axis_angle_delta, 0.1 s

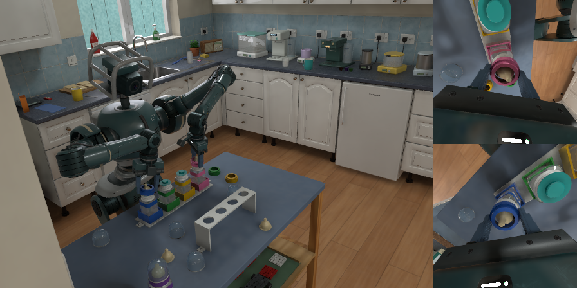R 282 -138 136, -7 -18 -98, 37 91 -19, 58. L 283 146 137, -17 9 -98, -91 36 19, 57. Base. Camera 1285 -835 867, -61 67 -42, 76 65 -6

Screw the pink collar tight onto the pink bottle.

right position: -0.2 -0.4 -0.3; rotation: 0.72 -0.20 0.67 8.4; gripper: 5.4
left position: -0.4 0.1 -0.4; rotation: -0.20 -0.71 0.67 8.3; gripper: 5.4
base: 0.0 0.0 0.0
